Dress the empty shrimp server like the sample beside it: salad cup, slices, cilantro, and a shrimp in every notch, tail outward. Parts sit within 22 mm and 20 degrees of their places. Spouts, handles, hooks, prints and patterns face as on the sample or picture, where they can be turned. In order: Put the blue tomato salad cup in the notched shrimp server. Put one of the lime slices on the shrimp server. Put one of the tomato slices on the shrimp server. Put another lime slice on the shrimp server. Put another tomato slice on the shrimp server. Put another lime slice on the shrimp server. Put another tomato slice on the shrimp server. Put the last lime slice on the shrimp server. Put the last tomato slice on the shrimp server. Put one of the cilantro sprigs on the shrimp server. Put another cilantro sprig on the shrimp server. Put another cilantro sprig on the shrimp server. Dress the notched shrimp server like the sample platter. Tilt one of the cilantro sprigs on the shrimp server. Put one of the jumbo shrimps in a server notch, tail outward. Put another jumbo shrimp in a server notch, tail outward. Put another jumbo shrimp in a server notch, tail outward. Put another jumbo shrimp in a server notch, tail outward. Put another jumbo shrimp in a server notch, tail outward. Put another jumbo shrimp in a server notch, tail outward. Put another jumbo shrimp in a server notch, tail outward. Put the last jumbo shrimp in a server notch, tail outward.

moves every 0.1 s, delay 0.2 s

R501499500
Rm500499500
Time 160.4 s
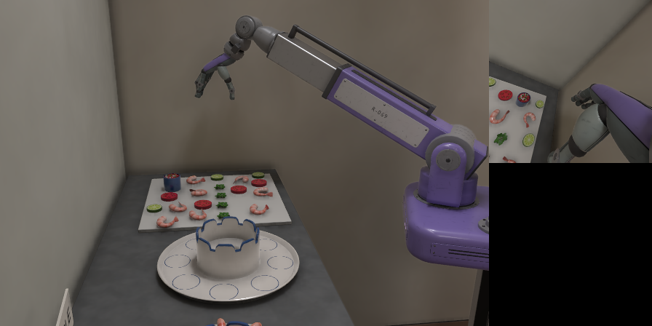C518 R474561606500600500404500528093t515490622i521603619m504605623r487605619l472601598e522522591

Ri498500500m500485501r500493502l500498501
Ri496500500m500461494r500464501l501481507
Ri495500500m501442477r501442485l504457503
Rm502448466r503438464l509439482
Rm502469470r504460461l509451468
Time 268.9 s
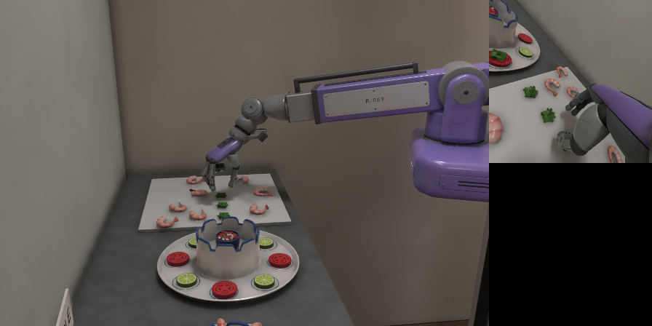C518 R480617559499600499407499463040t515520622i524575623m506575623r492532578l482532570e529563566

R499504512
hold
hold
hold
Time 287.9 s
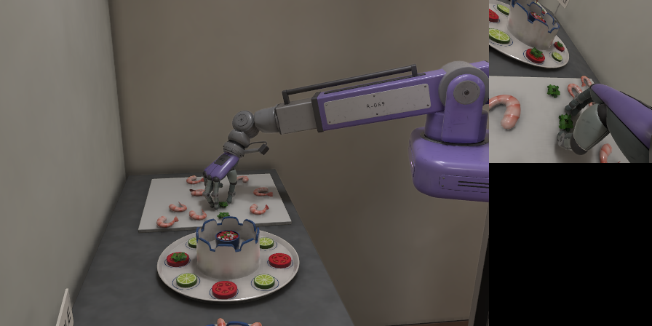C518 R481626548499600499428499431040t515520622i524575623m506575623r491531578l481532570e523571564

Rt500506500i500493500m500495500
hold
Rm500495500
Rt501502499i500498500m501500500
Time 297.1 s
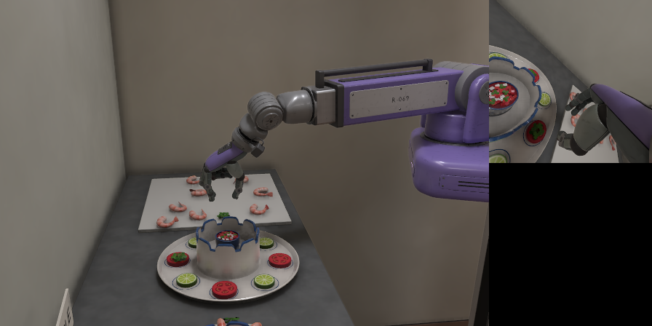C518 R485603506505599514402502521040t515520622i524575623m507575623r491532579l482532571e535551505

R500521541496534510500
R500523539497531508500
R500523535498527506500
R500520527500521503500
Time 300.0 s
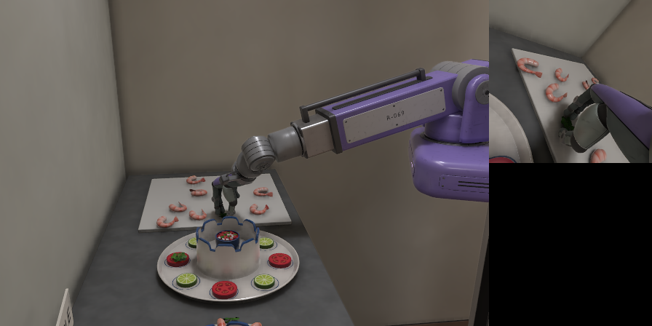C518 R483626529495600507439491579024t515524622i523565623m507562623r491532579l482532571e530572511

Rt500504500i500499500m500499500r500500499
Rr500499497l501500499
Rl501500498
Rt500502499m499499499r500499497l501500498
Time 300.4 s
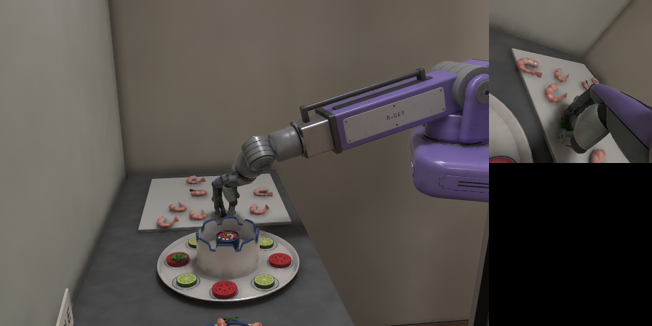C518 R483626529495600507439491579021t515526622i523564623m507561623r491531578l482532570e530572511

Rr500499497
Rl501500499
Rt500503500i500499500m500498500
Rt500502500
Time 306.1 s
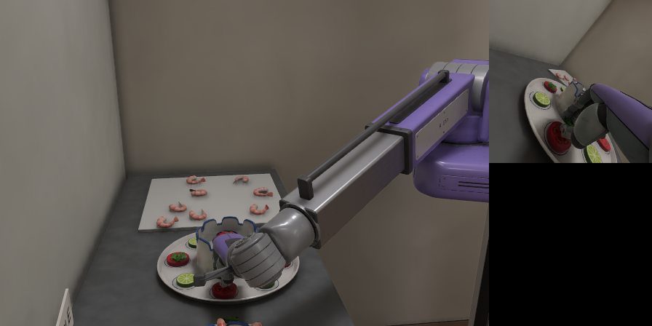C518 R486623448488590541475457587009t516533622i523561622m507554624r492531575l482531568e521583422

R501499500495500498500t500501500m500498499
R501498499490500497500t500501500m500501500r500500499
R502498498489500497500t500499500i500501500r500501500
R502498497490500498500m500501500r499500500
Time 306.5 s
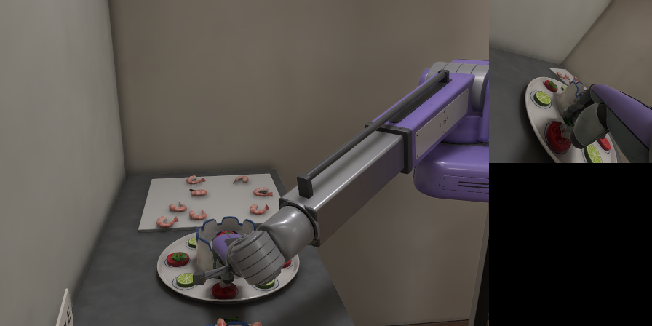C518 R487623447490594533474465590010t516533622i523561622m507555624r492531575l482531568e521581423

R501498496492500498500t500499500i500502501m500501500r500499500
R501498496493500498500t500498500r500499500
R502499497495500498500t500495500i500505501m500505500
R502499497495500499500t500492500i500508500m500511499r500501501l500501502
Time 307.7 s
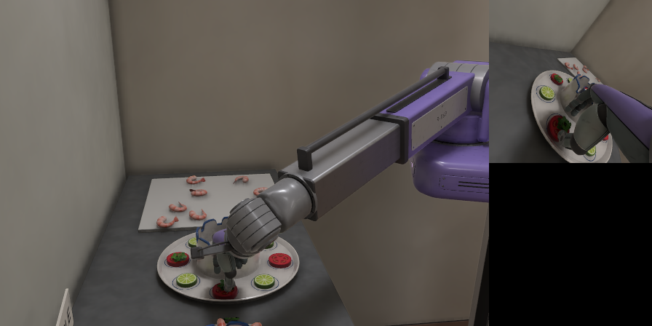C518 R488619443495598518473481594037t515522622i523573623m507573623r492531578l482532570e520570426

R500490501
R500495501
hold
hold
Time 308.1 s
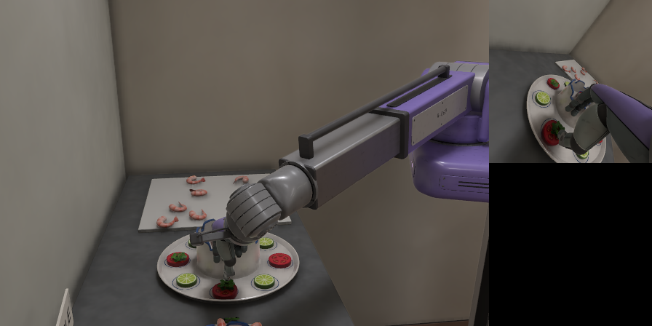C518 R488615443495598518473481594036t515522622i523573623m507573623r492531578l482532570e520567426

hold
R503497492499497500500
R504495484499492500500
R505495479498482499500
R505497478496472498500
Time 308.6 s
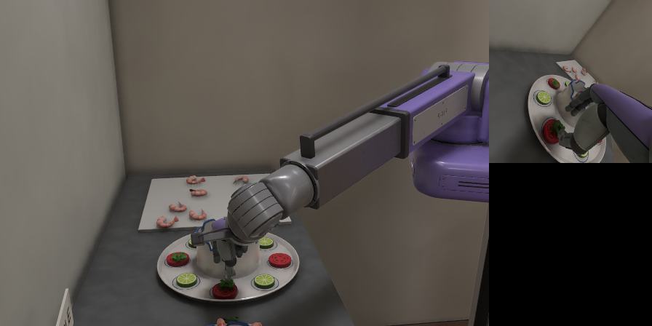C518 R489614440494598518468481593036t515522622i523573623m507573623r492531578l482532570e522566425

R506500479495466497500
R506502480495463497500
R505505482496462497500
R504508483496461496500
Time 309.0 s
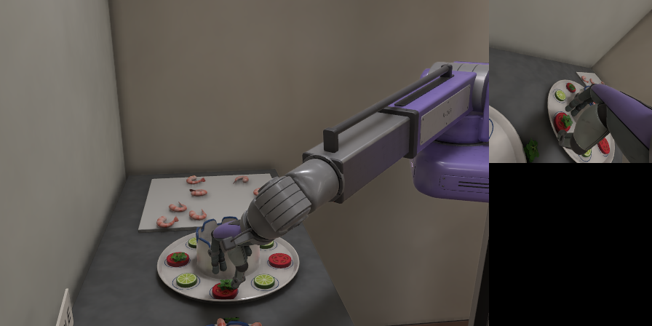C518 R490614431492599510433488573036t515522622i523573623m507573623r492532578l482532570e533564427

R503511485496462496500
R503513487497463496500
R502514489498468496500
R502515491498473496500
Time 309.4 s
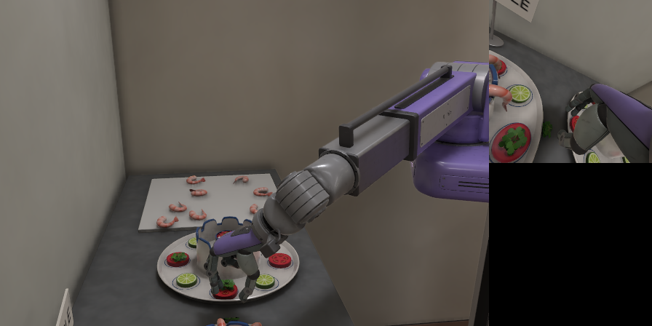C518 R492618424495600502405495531036t515522622i523573623m507573623r492532578l482532570e539565436

R501514494498480497500
R501511496499485498500
hold
hold
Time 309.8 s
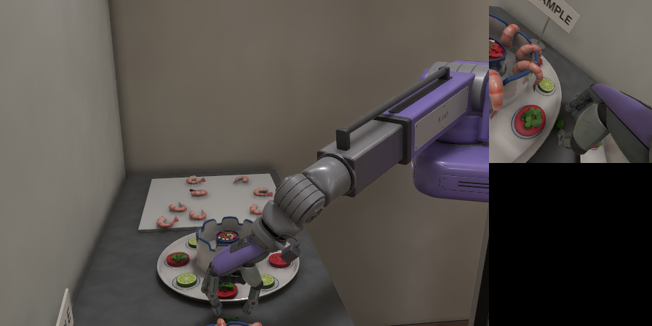C518 R492624421499600500400499502036t515522622i523573623m507573623r492532578l482532570e538569442

hold
R501500501
hold
hold
R500499501
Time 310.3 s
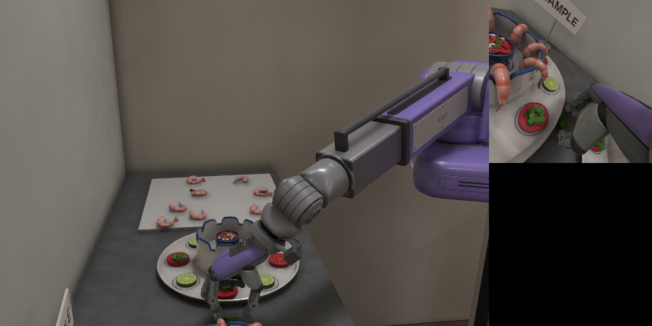C518 R492624421500600500400500500036t515522622i523573623m507573623r492532578l482532570e538569442

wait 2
Rt500499500i500501500m500499500
Rt500493501i499509500m499492497
Rt500481502i496520499m498479488
Rt500474501i494526497m499468472
Rt501477499i495521495m500475472
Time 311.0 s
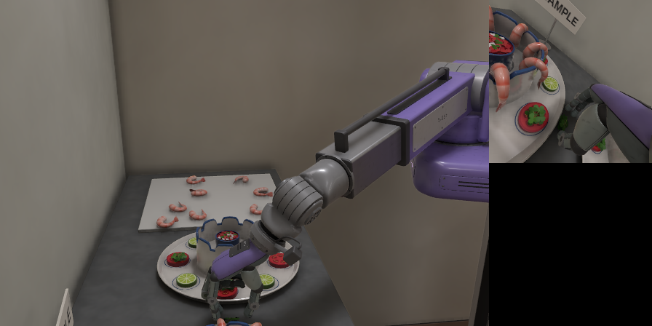C518 R492624421500600500400500500043t515515623i522582623m505564619r492532578l482532570e538569442

Rt500484498i495512496m501484477
hold
Rm501497494
hold
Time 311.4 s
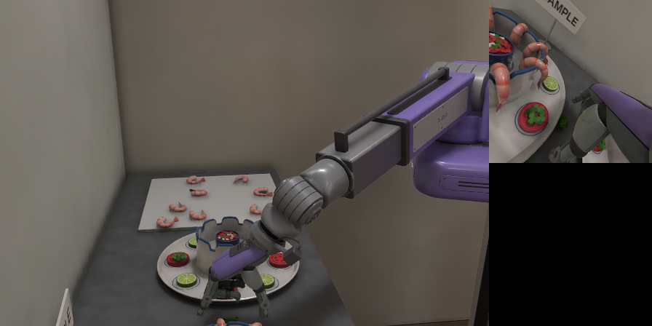C518 R492624421500600500400500500064t515491622i516603619m506537590r492532578l482532570e538569442

Rt500504500i500497501
Rt500507500i500494502
Rt500510500i500491503
Rt500511500i500490503
Rt500511500i500489502
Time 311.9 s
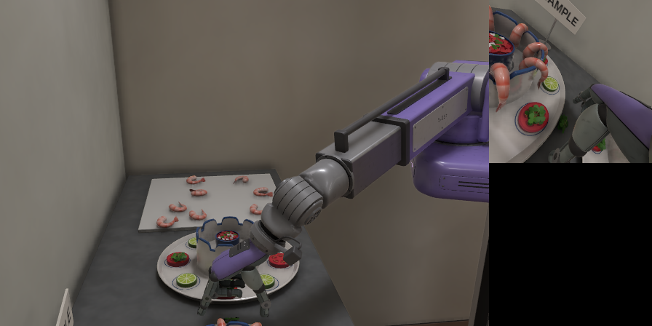C518 R492624421500600500400500500056t515496622i515598620m506537587r492532578l482532570e538569442

Rt500511500i500489502
Rt500510500i500489501
Rt500508500i500491501
Rt500506500i500494500
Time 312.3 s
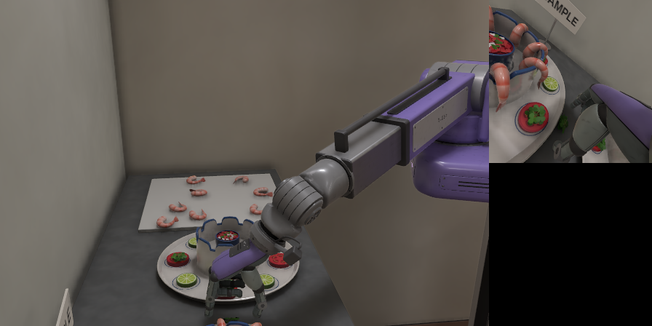C518 R492624421500600500400500500038t515508622i515586623m506537587r492532578l482532570e538569442

Rt500505500i500496500
Rt500504500
Rt500498500i500498500
Rt500503499i500492500m500499498r500499497l501500498
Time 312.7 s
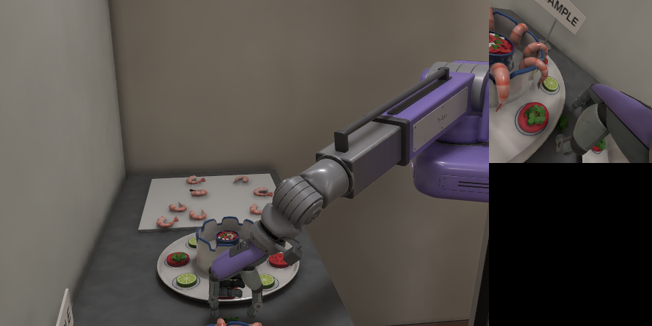C518 R492624421500600500400500500026t515517622i515578623m506537587r492532578l482532570e538569442

Rt500499500i499500500m499500500r499500500l501501500
Ri499500500
Rt500501500i500504500m500500501r500500501
Rl500500501
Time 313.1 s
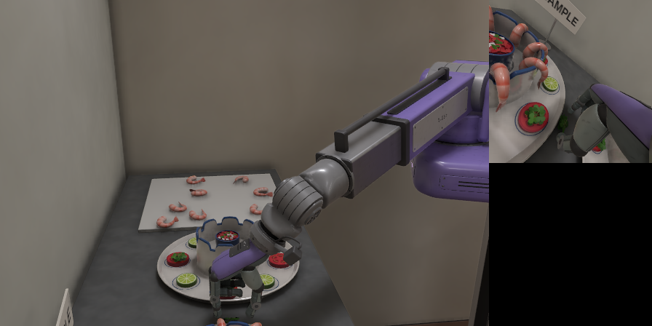C518 R492624421500600500400500500024t515517622i515575623m506536587r491531578l482532570e538569442

hold
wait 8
R501502501500499502500
R501506502500499507500
R501509502500500509500
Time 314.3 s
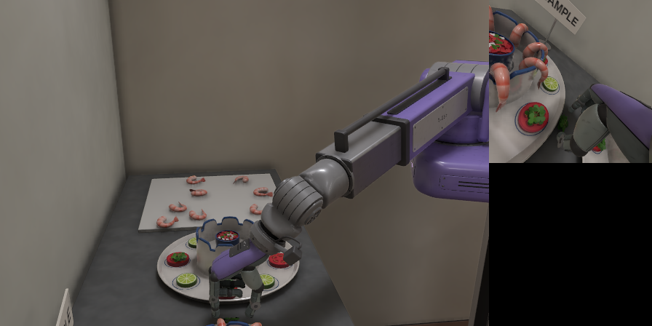C518 R492625421498600500400498499024t515518622i515577623m506536587r492531578l482532570e539570442

R501510501499500508500
R501508501
R501505501500500502500
hold
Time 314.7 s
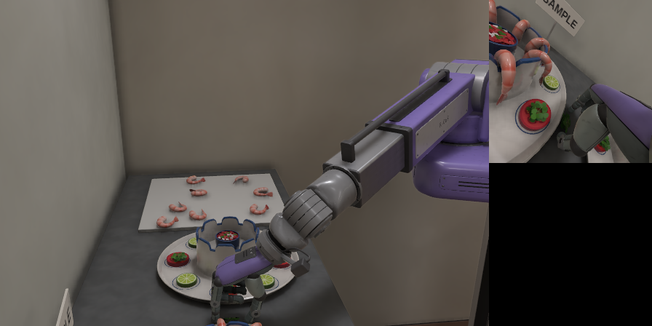C518 R492629421489599499401489499024t515518622i515577623m506536587r492531578l482532570e543575443

hold
hold
Rt500502501i500494500
Rt500504501i500492500
Ri500492500
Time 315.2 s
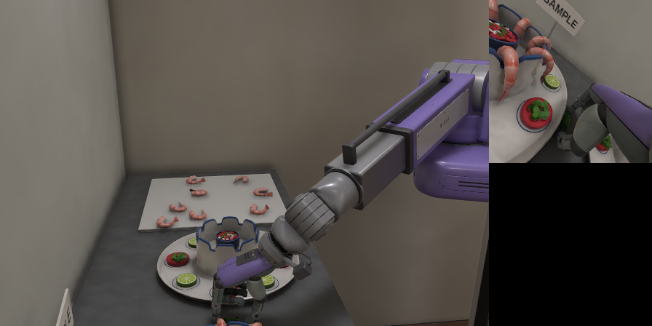C518 R492629421489599500401489499021t515519622i515574623m506536587r492531578l482532570e543576443

Rt500504500i500492499
Rt500505499i500493499
R499501501t500505500
Ri500499500
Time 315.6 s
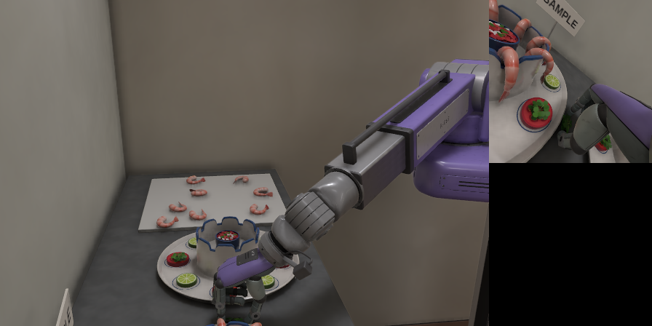C518 R492629421489599500401489499014t515521622i515565623m506536587r492531578l482532570e543575443

Rt500504500
Rt500505500
Rt500506500i500498500
Ri501497500
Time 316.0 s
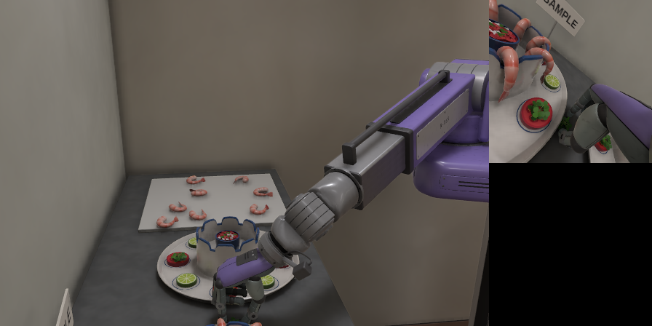C518 R492629421489599500401489499010t515525622i515565623m506536587r492531578l482532570e543576443

Rt500501500i500499500
Rt500501499i500499500m500500498r500500498l501500499
Rm500499497r500499497l501500498
Rm500499497r500499496
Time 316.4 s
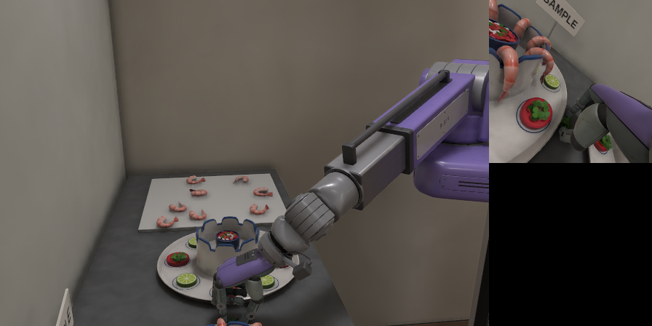C518 R492629421489599500401489499007t515528622i516564622m506536587r492531578l482532570e543576443

Rm500499498
hold
hold
hold
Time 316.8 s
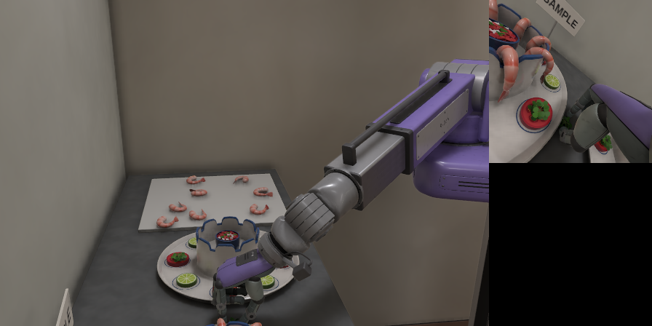C518 R492629421489599500401489499007t515528622i515564622m506535584r492531576l482532568e543576443

hold
hold
hold
hold
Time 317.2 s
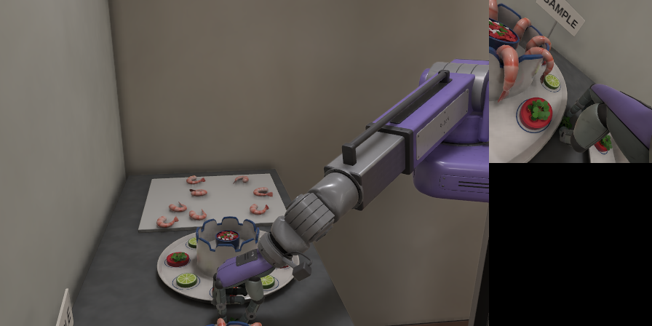C518 R492629421489599500401489499007t515528621i515564622m506535584r492531575l482532568e543576443

hold
hold
R499499501500500499500
R499499501500500498500
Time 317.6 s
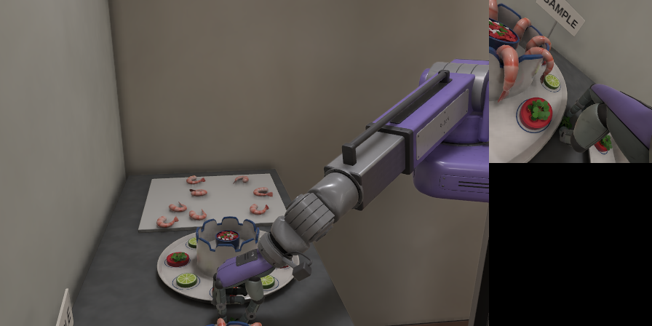C518 R492629421489599500401489499007t515528621i515564622m506535584r492531575l482532568e543576443

R498499501500500497500
R498498501500500497500t500503500i500499500m500500499r500500498l501500499
R498498501500500497500
R499498502500500497500t500501501i501497500m500501503r500501503l500500503
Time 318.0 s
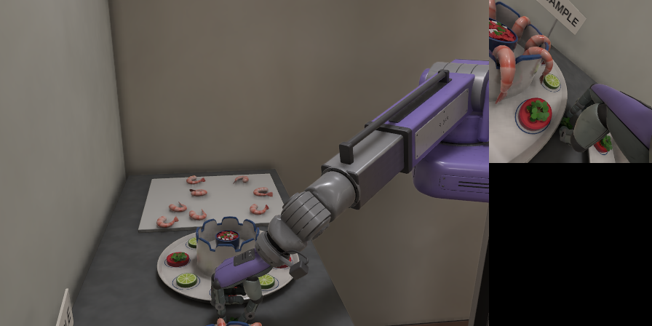C518 R491629421492600500400492499005t515529621i516563622m506535583r492531575l482532568e541575443

R499498502499500497500t500503500i501495499
R498498502500500497500t500504500
R498498501500500497500t499505500i500496499
R498498501500500497500t499499500i499502500
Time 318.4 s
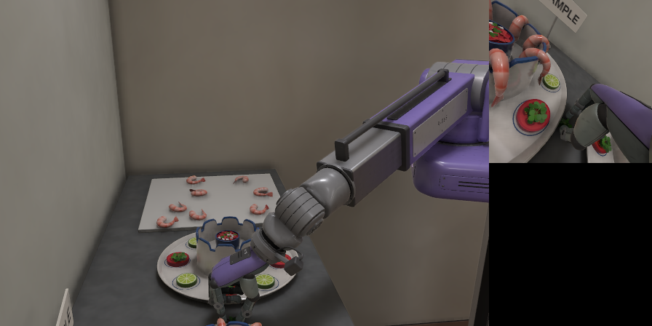C518 R491628422496600500400496499001t516532622i517559622m506536586r492531578l482532570e539573443

Rt500501499i500501500m500500499r500499498
R499498501500500498500m500499498r500499497l501500499
R500499501500500499500i500499500l501500498
R500499501t500501500m500499498r500499497
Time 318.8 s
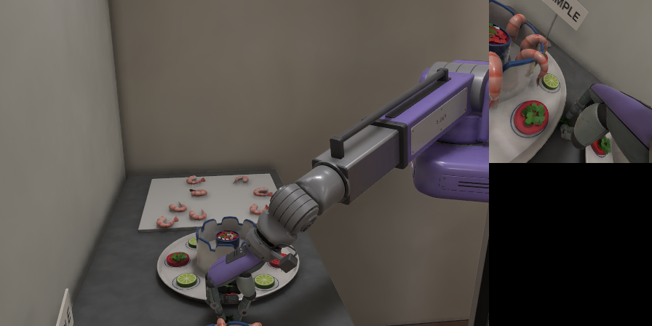C518 R490628422500600500400500499000t515533621i516559621m506536585r492531578l482532570e537572443

hold
R501497501m500500498l500500499
R501495503r500500498
R500491504
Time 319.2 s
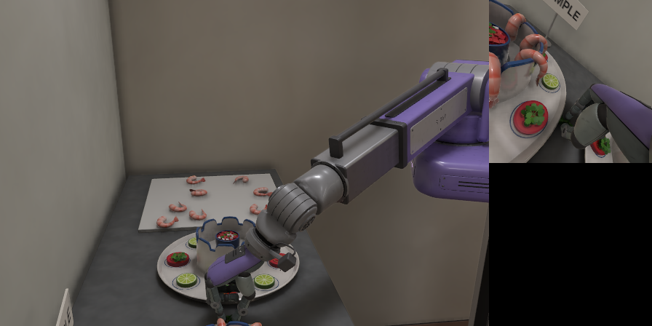C518 R490628422500600500400500499000t515534621i516559622m506535583r492530575l482532567e536572443

R500487506l501500500
R500484505
R501484505
R501487503
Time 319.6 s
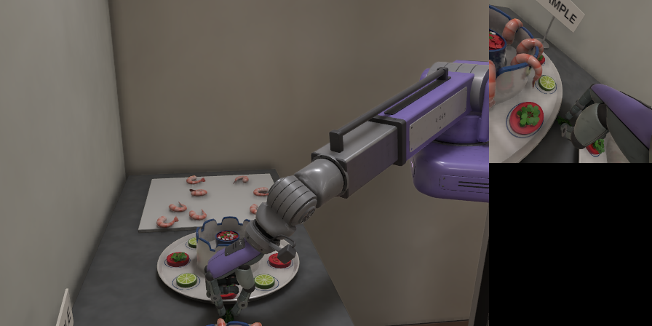C518 R490624423500600500400500499000t515534621i516559622m506535582r492530574l482532567e537568445

hold
R500497501
hold
hold
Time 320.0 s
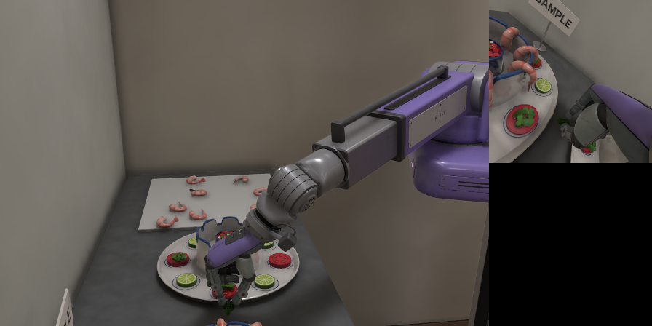C518 R490620424500600500400500499000t515534621i516559622m506535582r492530574l482531567e537566445

R505492509500502499500
R511485518500505498500
R519479532499514494500
R525478542498522490500
R528482548497530486500
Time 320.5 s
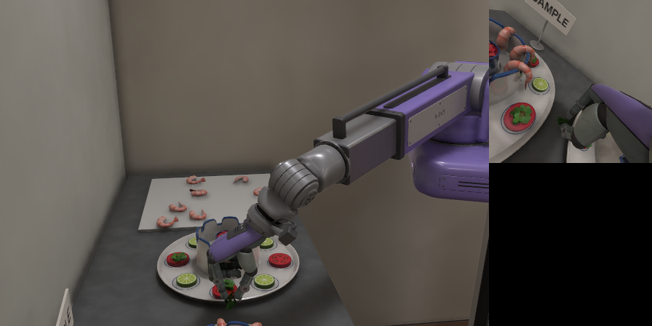C518 R494616430503600499400503507000t515534621i516559622m506535582r492530574l482531567e539561449

R529488549496533484500
R528494548494534485500
R527497549493535485500
R528500550491535486500
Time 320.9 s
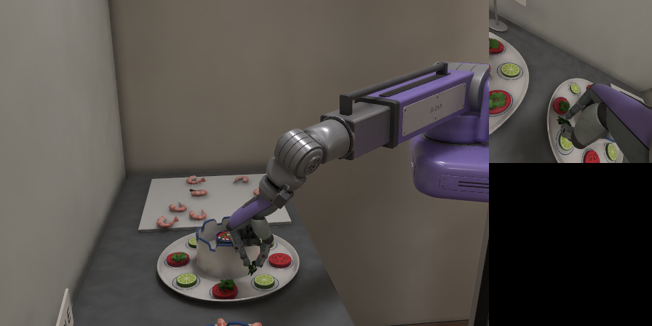C518 R504611446518598490411520541000t515534621i516559622m506535582r492530574l482531567e541553461

R528503548490533488500
R525511541490529490500
R520519532491524492500
R511523519494517495500
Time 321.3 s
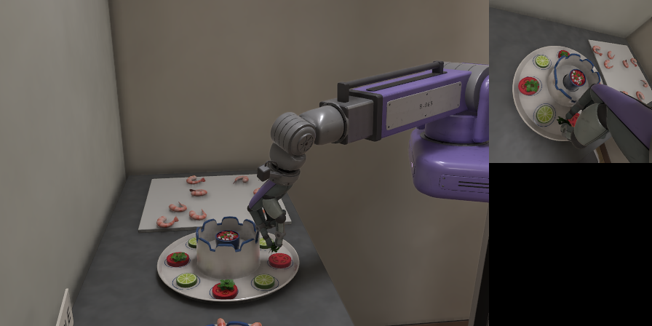C518 R515611464524591468442540571000t515534621i516559622m506535582r492530574l482531567e544553478

R505523509497511497500
R501516502
R500510501
R500504501501500501500
